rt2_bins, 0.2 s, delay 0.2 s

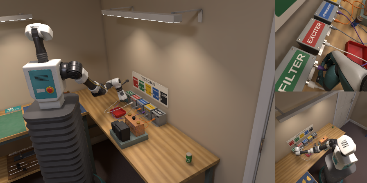R 514 -483 42, 53 -6 -85, -79 -39 -47, 3, tips 17 34 105, 18 59 107, 6 45 62, -10 43 56, -22 42 51. Base. Camera -1395 -555 997, 91 -2 -41, -5 -100 -6

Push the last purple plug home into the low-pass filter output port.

0 131 123 130 132 129 121 255 129 134 124 129 122 123 128 128 128 128 128 129 128 128 128 128 128 128
